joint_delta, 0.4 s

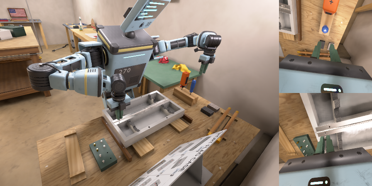R joints 118 59 -102 128 -91 83 -112, 384 -250 121, 1 1 -100, 0 100 1, 8. L joints 140 67 -103 106 105 -100 40, 437 377 273, 0 -1 -100, -1 100 -1, 28. Torso joints 457. Base. Camera 887 -519 643, -66 52 -54, 59 81 6

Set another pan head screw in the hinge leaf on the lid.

R481501492508476487510492 B500500500
